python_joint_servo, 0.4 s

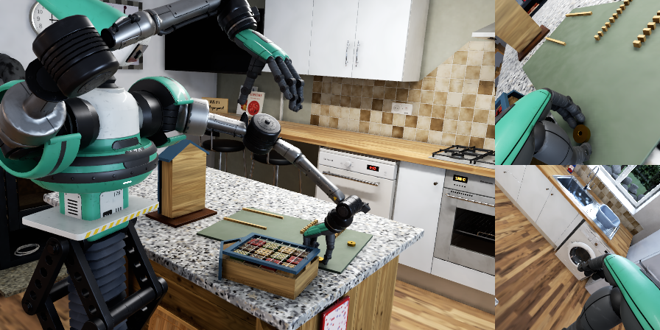R joints 121 22 -78 94 -96 100 -109, 429 6 526, 0 0 -100, 100 0 0, 96, tips 15 -12 123, 21 106 124, 4 106 125, -13 107 122, -28 104 102. L joints 78 44 -116 53 -85 93 -13, 425 452 23, 1 1 -100, 92 -39 0, 30, tips 15 -25 124, 24 -71 126, 6 -69 125, -10 -40 66, -21 -39 59. Torso joints 405. Base. Camera 797 -815 608, -43 87 -23, 89 45 5
right.servo_j([2.107, 0.384, -1.356, 1.643, -1.668, 1.749, -1.903])
right.gripper.move(0.096)
right.move_thumb(0.015, -0.012, 0.123)
right.move_index(0.021, 0.106, 0.124)
right.move_middle(0.004, 0.106, 0.125)
right.move_ring(-0.013, 0.107, 0.122)
right.move_little(-0.028, 0.104, 0.102)
left.servo_j([1.367, 0.764, -2.025, 0.932, -1.487, 1.623, -0.219])
left.gripper.move(0.030)
left.move_thumb(0.015, -0.025, 0.124)
left.move_index(0.024, -0.071, 0.126)
left.move_middle(0.006, -0.069, 0.125)
left.move_ring(-0.010, -0.040, 0.066)
left.move_little(-0.021, -0.039, 0.059)
torso.move(0.405)
base.move(0.000, 0.000, 0.000)

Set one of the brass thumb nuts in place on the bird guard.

right.servo_j([2.107, 0.379, -1.357, 1.636, -1.669, 1.749, -1.906])
left.servo_j([1.364, 0.763, -2.025, 0.929, -1.485, 1.618, -0.223])
left.gripper.move(0.021)
left.move_thumb(0.015, -0.028, 0.124)
left.move_index(0.024, -0.065, 0.126)
left.move_middle(0.006, -0.065, 0.125)
left.move_little(-0.021, -0.039, 0.060)
